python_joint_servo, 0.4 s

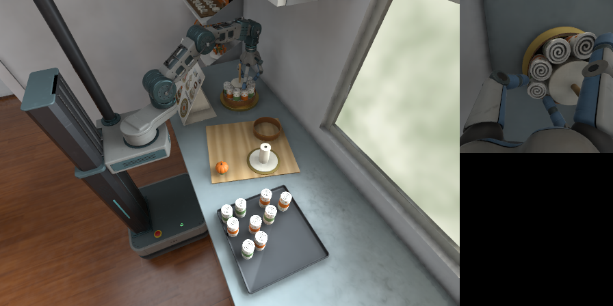R joints -31 16 52 51 0 76 -126, 701 220 941, 0 0 -100, -78 63 0, 46, tips 0 -32 158, 124 0 139, 0 32 158, -124 0 139. Torso joints 591. Base. Camera 177 -813 1683, 22 59 -78, 93 -37 -2
arm.servo_j([-0.549, 0.287, 0.909, 0.897, 0.001, 1.332, -2.198])
arm.gripper.move(0.046)
arm.move_thumb(0.000, -0.032, 0.158)
arm.move_index(0.124, 0.000, 0.139)
arm.move_middle(0.000, 0.032, 0.158)
arm.move_ring(-0.124, 0.000, 0.139)
torso.move(0.591)
base.move(0.000, 0.000, 0.000)

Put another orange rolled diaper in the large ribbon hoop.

arm.servo_j([-0.504, 0.275, 0.782, 0.850, -0.006, 1.506, -2.138])
arm.gripper.move(0.053)
arm.move_thumb(0.000, -0.036, 0.158)
arm.move_index(0.124, 0.000, 0.138)
arm.move_middle(0.000, 0.036, 0.158)
arm.move_ring(-0.124, 0.000, 0.138)
